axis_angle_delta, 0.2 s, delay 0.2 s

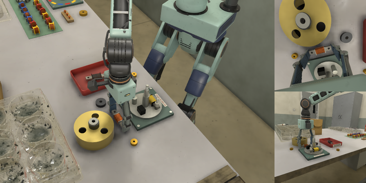R 612 74 21, 0 -1 -100, -39 -92 1, 83. Base. Camera 1084 451 755, -59 -39 -71, -59 80 5

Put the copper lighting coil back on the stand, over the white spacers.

position: -0.1 0.1 3.6; rotation: -0.46 -0.51 -0.73 0.1; gripper: 7.6
base: 0.0 0.0 0.0
